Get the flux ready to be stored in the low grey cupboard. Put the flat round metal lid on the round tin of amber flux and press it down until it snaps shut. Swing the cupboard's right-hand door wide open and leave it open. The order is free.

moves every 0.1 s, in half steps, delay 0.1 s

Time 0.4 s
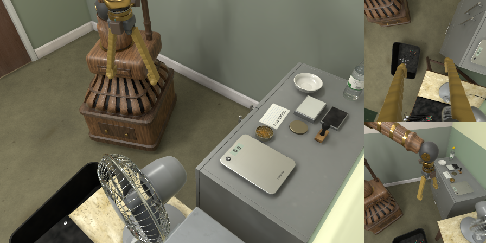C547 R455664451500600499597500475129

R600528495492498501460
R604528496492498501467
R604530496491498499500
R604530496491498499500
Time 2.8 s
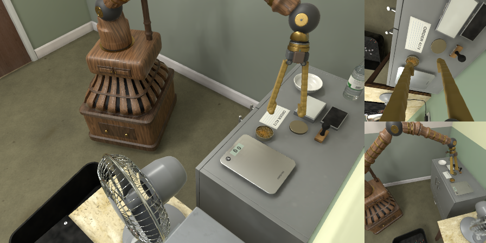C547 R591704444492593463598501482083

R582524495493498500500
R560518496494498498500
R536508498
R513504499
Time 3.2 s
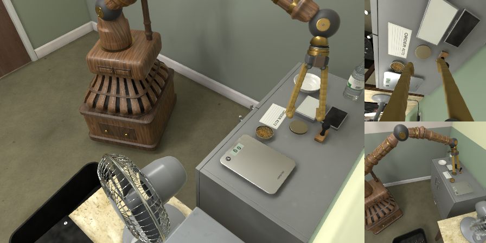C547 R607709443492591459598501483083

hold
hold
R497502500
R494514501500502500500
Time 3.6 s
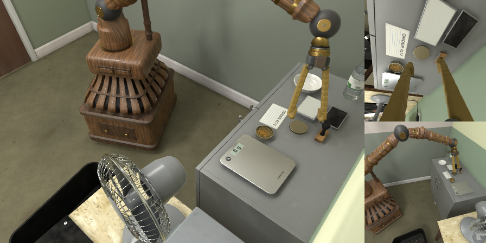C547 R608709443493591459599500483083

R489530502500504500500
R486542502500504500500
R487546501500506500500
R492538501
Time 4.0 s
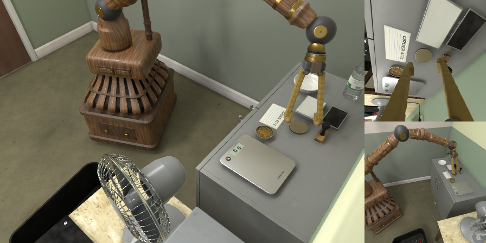C547 R606717444492591459598500480083

R496532502
R499526502
R500524500
R500512500
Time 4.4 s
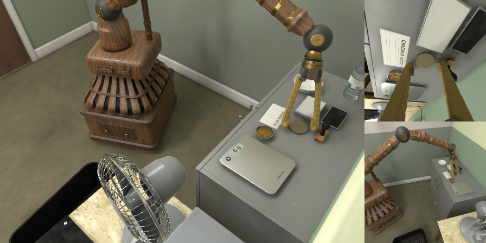C547 R605723444491591459598500479083

hold
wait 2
R500500500500500500490
R500500500500500500490
R500500500500500500490
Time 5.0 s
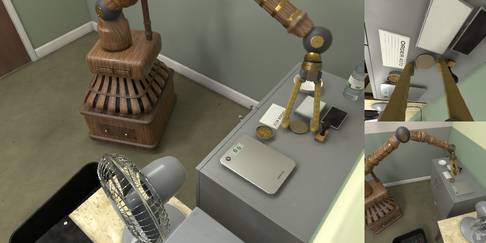C547 R605724444491591459598500479083

hold
R498500499500500500473
hold
hold
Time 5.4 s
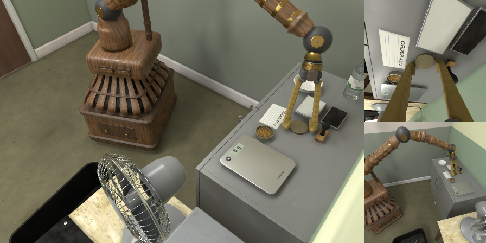C547 R605724444491591459598500479073

hold
hold
hold
R500502500
hold
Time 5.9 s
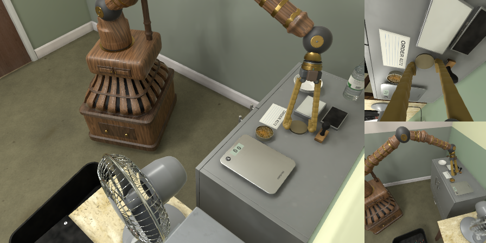C547 R605724444491591459598500479067

hold
hold
R500482500
R498460499
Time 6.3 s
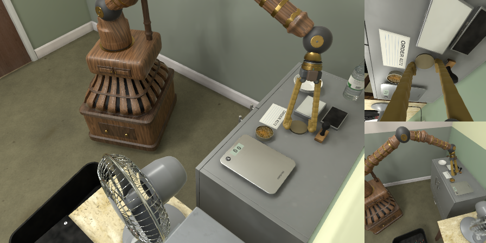C547 R605724444491591459598500479067

R491436499
R476430495
R448448490
R423474484
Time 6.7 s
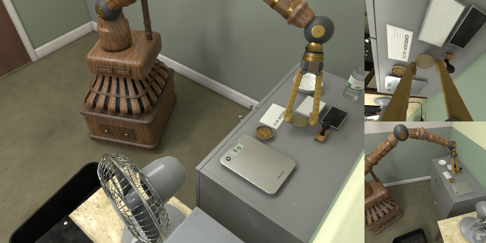C547 R603713443491591459598500479067

R412492482
R410496482
R414498483
R423498484
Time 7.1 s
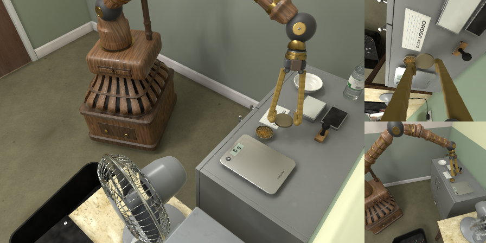C547 R585710440492591459598499479067

R440498487
R460498491
R479498495
hold
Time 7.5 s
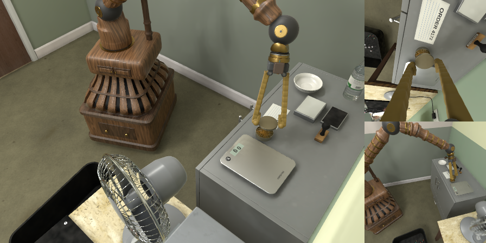C547 R571709437492591459598500479067

hold
hold
R498514496506500499500
R497528490514500498500
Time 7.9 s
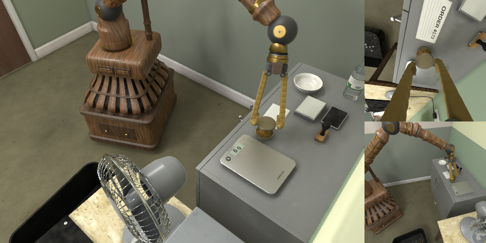C547 R571709436491591459598500479067

R497536488518500496500
R498530489518500496500
R497528493512500497500
R500520500
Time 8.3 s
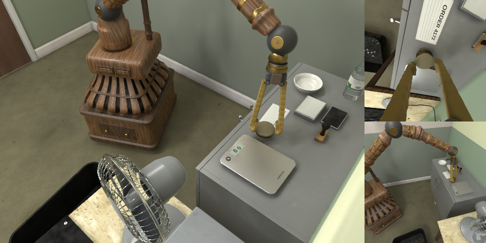C547 R570716434493595470598501479067

R502510501
R500506503
R501502506
R501500508
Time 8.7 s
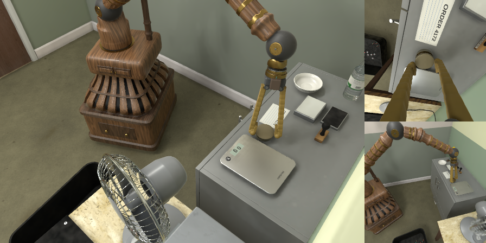C547 R570719434494596472598500479067

R502500511497500500500
R502500511494500501500
R501500508493500503500
R501500506490500503500
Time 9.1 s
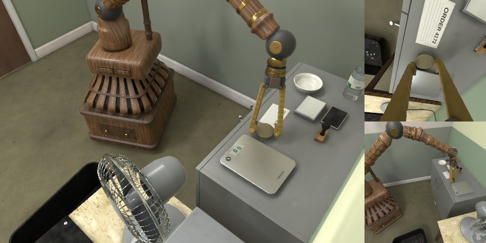C547 R570720436494595470598500479067

R501502506488500503500
R501502506488500503500
R501504506489500502500
R500506503492500501500
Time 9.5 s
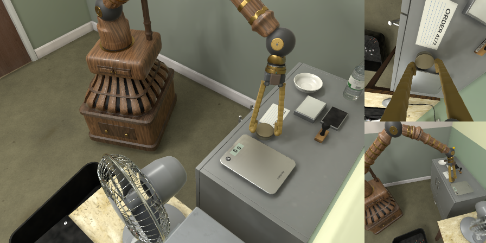C547 R571720437491592462598500479067

R502504504
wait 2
R498516499
R498530499
R497542500
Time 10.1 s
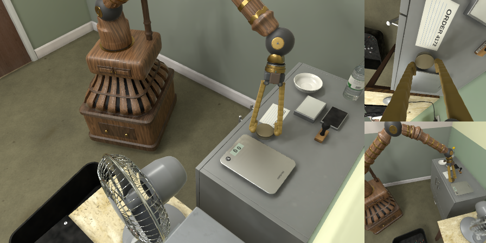C547 R571721438491591459598500479066

R497552500
R497554500
hold
hold
hold
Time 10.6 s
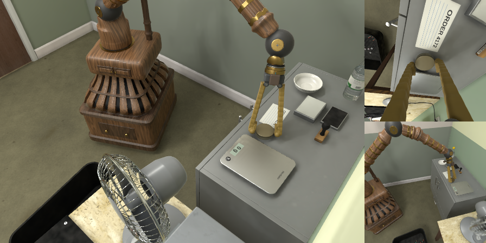C547 R571724438491591459598500479070

R501500498
hold
hold
hold
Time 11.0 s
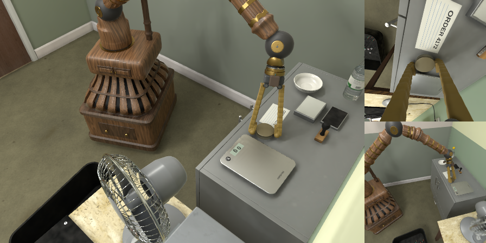C547 R571724438491591459598500479069

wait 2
R500498500
R500494500
R500492500
R498492499
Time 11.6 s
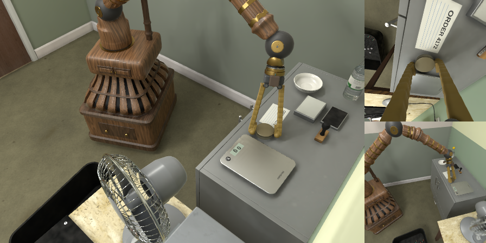C547 R571724438491591459598500479069

hold
R500498500
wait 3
R500504500
R500508500500500500510
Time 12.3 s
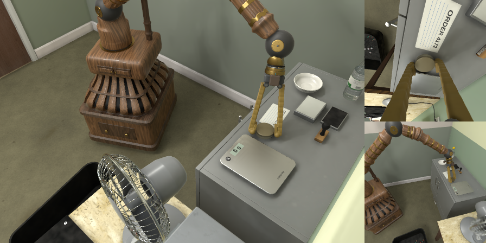C547 R571723438491591459598500479069

hold
hold
hold
hold
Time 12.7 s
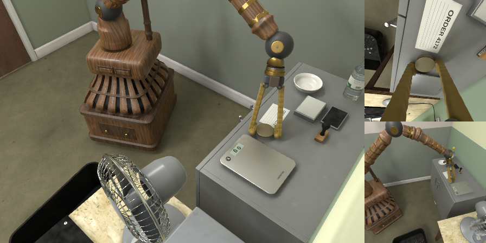C547 R571724438491591459598500479069

hold
hold
hold
R500474500503498500500
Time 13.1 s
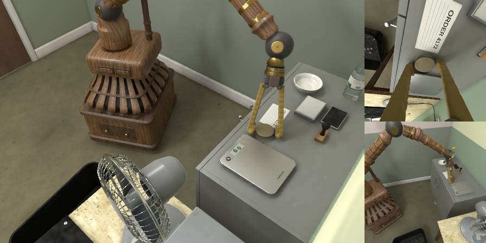C547 R571724438491591459598500479079

R499450502504492501461
R493436513508482503500
R490442525510474503500
R486458534512470504500
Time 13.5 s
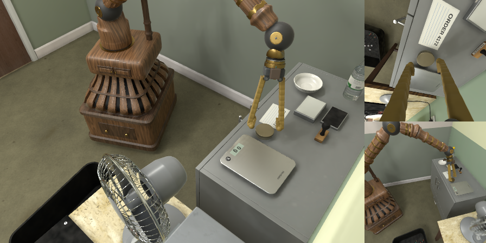C547 R570714440494592462599502488079

R481484543515468506500
R482496546515466506500
R480500545517466504500
R479498546517466504500
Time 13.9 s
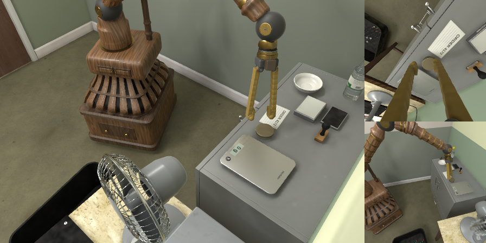C547 R567711449499595470599506514051

R479500546517466504500
R479500546517466504500
R479500546517466504500
R479498546515466506500
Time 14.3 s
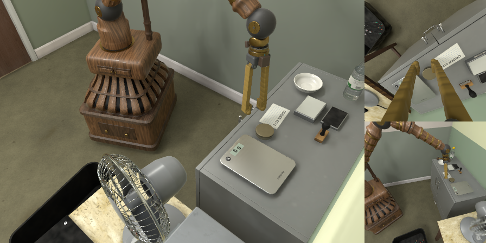C547 R562711459502598481592506540040

R479500546515466506500
R480500545517466504500
R480506545517466504500
R480524545515468506500
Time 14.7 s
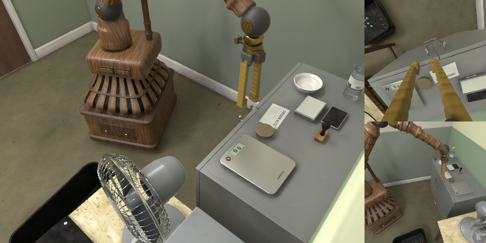C547 R558711469502600492578503562040

R481548540514472505500
R488572523509482504500
R494588508
R499594502
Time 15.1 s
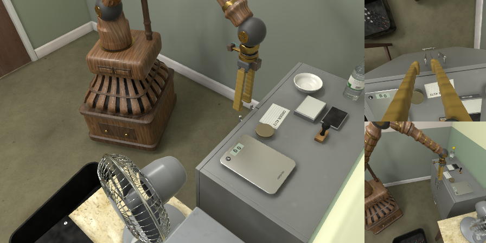C547 R554723476500600500566500575040

R500588500
R500576500
R500566500
R499554502
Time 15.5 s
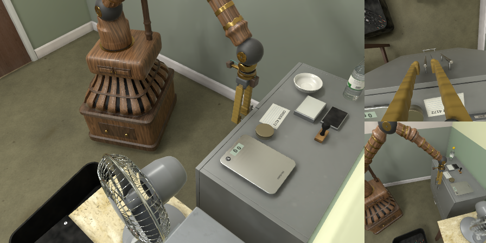C547 R554741476499600501566500575040

R499544502
R500524500
hold
hold
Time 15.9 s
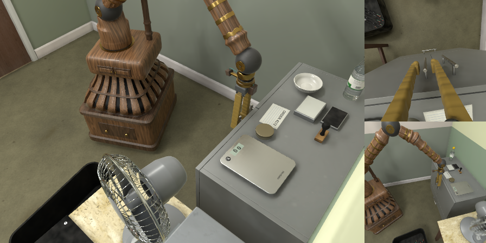C547 R554749476499600500566500575040

R500498500500500500460
hold
hold
hold
hold
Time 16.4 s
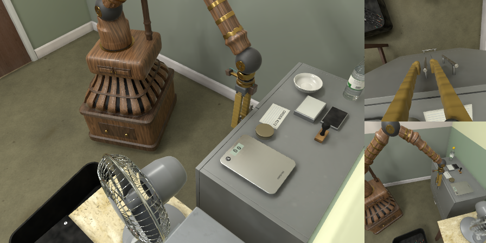C547 R554749476499600500566500575031

hold
hold
hold
hold
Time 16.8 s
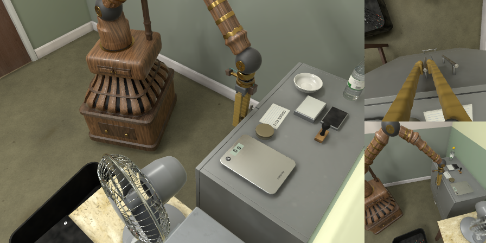C547 R554749476499600500566500575011

hold
hold
hold
R489498509501494498500
R474498519501488498500
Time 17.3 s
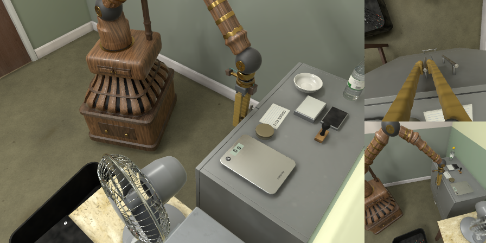C547 R554749476499600500566500575011

R455498529500484500500
R443498535500480500500
R425498540502474501500
R408498542502470501500
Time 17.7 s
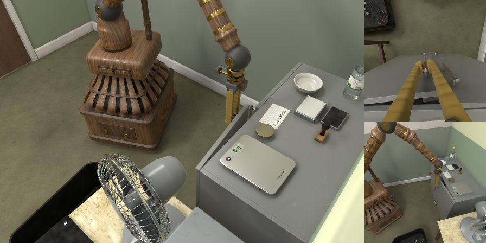C547 R544749482500600500554500584011

R398498540502466501500
R391498535502466501500
R390498527502466501500
R390498520500464503500
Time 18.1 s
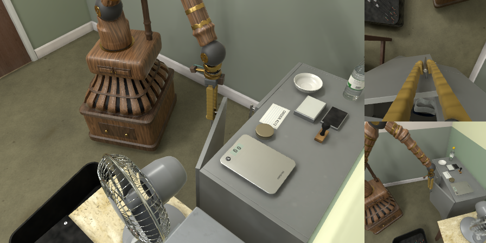C547 R522749490501600500531500595011

R390498512500464503500
R388498506502466504500
R388498498502466504500
R388498491500464503500
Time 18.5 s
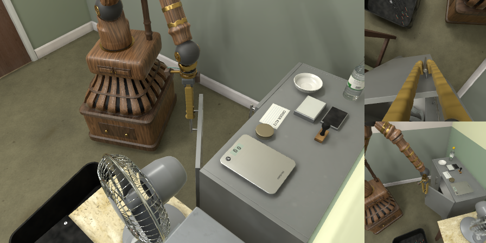C547 R498749492501600500504500600011

R390496482500464503500
R391496476500464503500
R393496468500464503500
R395496462500466503500
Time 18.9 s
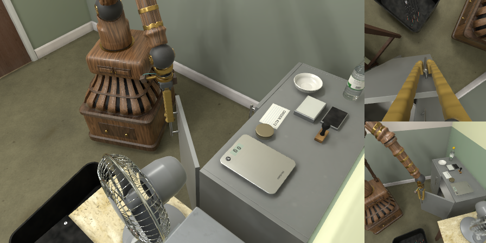C547 R474749487501600500476500597011

R398496454500466503500
R400496448500464503500
R404496441500464503500
R409496435500466503500
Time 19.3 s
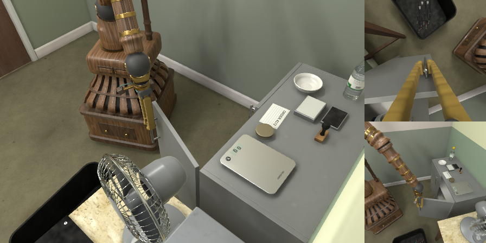C547 R453749475501600501450500587011

R414498428499466502500
R417498423499464502500
R423498418498464503500
R428498414498466503500
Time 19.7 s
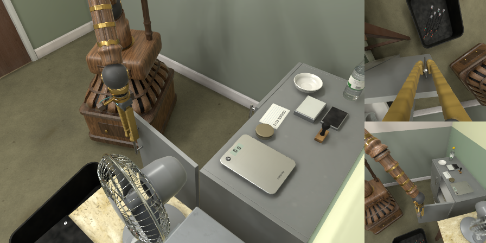C547 R435749459501600501429500570011

R441498418499470502500
R452498426499474502500
R464498444498480503500
R475498460496486502500
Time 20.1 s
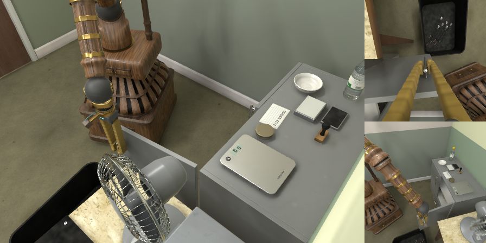C547 R424749442500600501415500553011

R484498481
R491498496
hold
R494498501502500501500
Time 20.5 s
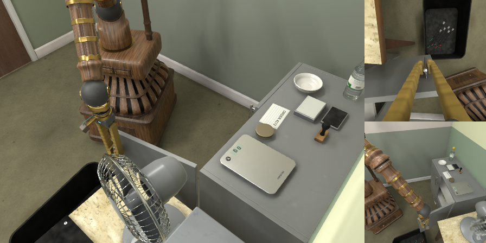C547 R423749438500600500413500549011

hold
hold
R493498503502502501519
hold
hold
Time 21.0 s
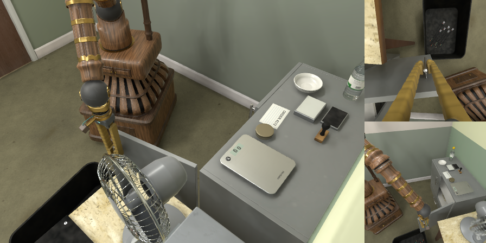C547 R423749438500600500413500549011

hold
hold
hold
R501496498500500500540
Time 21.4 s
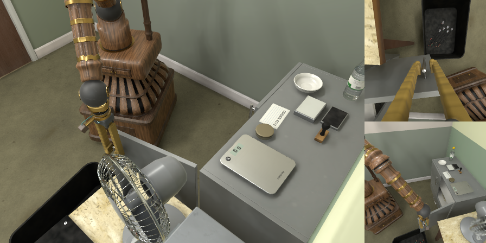C547 R422749439500600501413500549030

R501476498
R500450497
R499422494
R497406493
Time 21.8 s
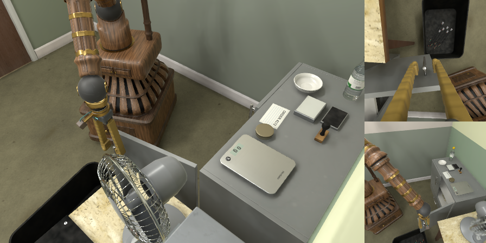C547 R422742438500600501413500549055

R497400493
R496406495
R498426496
R500450497
